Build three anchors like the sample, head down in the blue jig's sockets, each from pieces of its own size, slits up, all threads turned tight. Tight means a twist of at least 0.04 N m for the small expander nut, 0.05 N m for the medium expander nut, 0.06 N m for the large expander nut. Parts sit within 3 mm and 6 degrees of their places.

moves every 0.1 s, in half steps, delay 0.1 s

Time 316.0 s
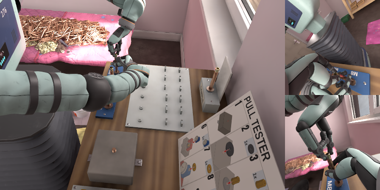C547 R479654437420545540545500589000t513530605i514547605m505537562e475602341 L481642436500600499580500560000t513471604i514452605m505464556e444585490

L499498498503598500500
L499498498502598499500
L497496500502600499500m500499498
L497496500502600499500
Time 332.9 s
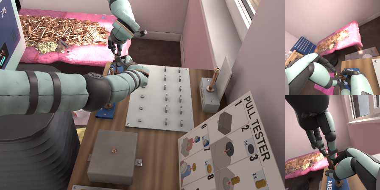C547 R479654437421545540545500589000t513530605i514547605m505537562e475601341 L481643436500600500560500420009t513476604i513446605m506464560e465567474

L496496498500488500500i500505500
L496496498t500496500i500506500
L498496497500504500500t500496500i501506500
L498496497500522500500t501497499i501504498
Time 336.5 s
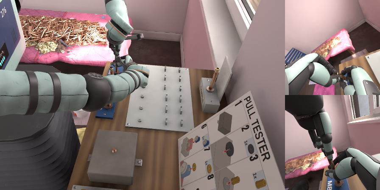C547 R479654437421545540545500589000t513530605i514547605m505537562e475601341 L481642436499600500537500407000t513470604i513452605m506464560e466563472

Lt500491497i502509497m500500497
Lt500499500i500502500
Lt500504502i499496502m499500504
Lt500511502i499489502
L499496498500496500500i499490501
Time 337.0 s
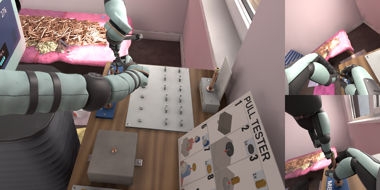C547 R479654437421545540545500589000t513530605i514548605m505537562e475601341 L481642436500600500537500407000t513467603i514454605m505464560e466563472

L499496498500494500500
L499498498500492500500
L499498498500492500500
L498496497500492500500e498512504
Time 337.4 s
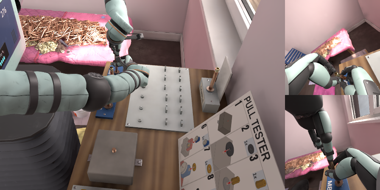C547 R479654437421545540545500589000t513530605i514548605m505537562e475601341 L481642436499600500541500409009t513476604i513446605m505464563e466564472

L496496498502486499500
L500498500502476499500
L500498500500472500500
L499498498500482500500
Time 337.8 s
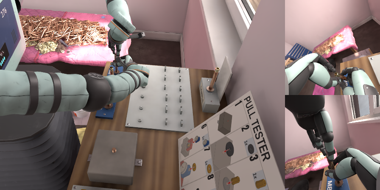C547 R479654437421545540545500589000t513530605i514548605m505537562e475602341 L481642436500600500553500415009t513476604i513446605m505464563e465566473

hold
hold
L498496497500478500500t500496500i500504500
L497496495500460500500t500495500
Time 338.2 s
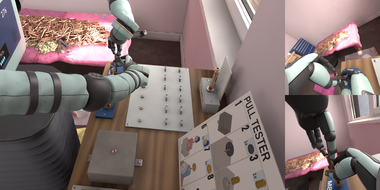C547 R479654437421545540545500589000t513530605i514548605m505537562e475602341 L481642436500600500560500420009t513476604i513446605m505464563e465567474

L496498498500474500500i500505500
L497498500500496500500t500496500i501505500
L499496498500518500500t500496500i501505500
L498496497500536500500t500497499i500503499
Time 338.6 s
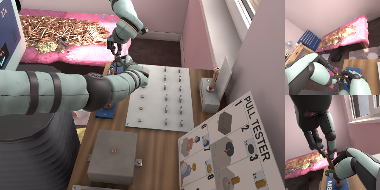C547 R479654437421545540545500589000t513530605i514548605m505537562e475602341 L481643436500600500570500428002t513472605i514451606m505464563e465568474

R498496497 L498496497500542500500t501492497i501508497m500500498
L499498498500540500500t501486495i502514494m501500497
L499498498500526500500t501485495i503514494
Lt500485495i503515494m500500497
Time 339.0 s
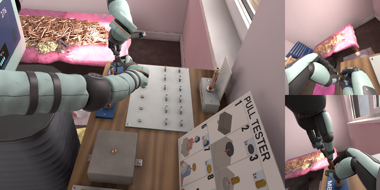C547 R479654437421545540545500589000t513530605i514548605m505537562e475602341 L481643436499600500546500411000t514471604i513452605m505464561e466565472

L499496498m500500497
hold
Lt499489496i501511496
L499496498502496499500t500496499i500504499m500500501
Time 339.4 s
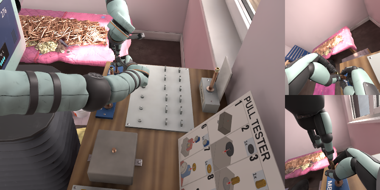C547 R479654437421545540545500589000t513530605i514548605m505537562e475602341 L481643436499600500545500411000t515470604i515452605m505464558e466565472

L499496498502494499500t500501500i500499500
L498498497500494500500t500502500
L498498497500494500500t500502500i500499500
L499496498500492500500t500502500i500498500
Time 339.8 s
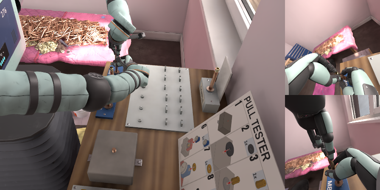C547 R479654437421545540545500589000t513530605i514548605m505537562e475602341 L481643436499600500549500413003t515472605i515450606m505463559e466565472

L497496500500488500500t500504500i500496500
L497496500500476500500t500502500
L499496498500466500500t499502500i499498500m500500502
L499498498500476500500i499499500m500500503
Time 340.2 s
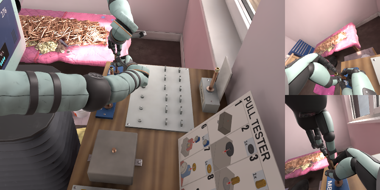C547 R479654437421545540545500589000t513530605i514548605m505537562e475602341 L481642436499600500561500420008t515475605i515446606m505463559e465567474

Lt498501500i498499500
Lm500500502
hold
Rt500497500i499504501 L499494498t500502500i500498500
